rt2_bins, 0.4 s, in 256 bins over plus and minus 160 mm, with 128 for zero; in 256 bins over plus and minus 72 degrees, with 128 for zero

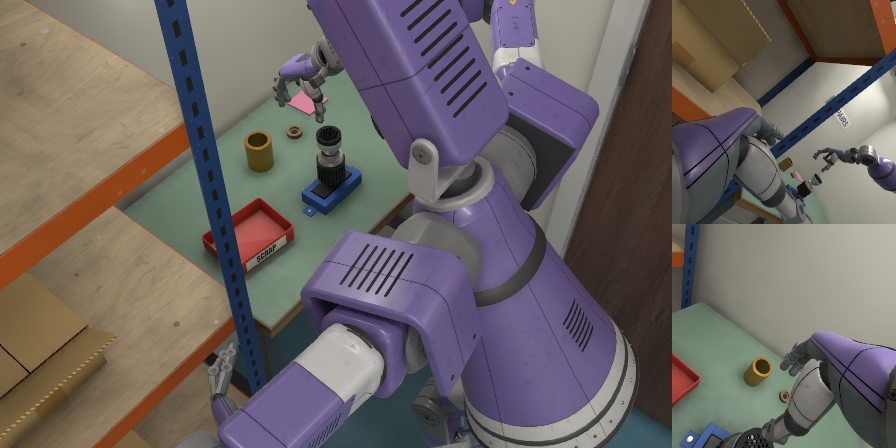R 491 -266 210, 0 -1 -100, 99 -14 0, 72, tips 15 3 124, 24 90 125, 6 90 125, -10 40 66. L 230 243 230, 4 -100 -3, -100 -4 -8, 96, tips 15 12 123, 21 -106 124, 4 -106 125, -13 -107 122. Base. Camera -139 626 1170, 34 -54 -77, -86 -50 -3

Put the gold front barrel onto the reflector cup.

0 148 129 125 129 128 158 64 128 128 128 128 128 128 128 128 128 128 128 128 128 128 128 128 128 128 0 128 128 128 128 128 128 128 128 128 128 128 128 128 128 128
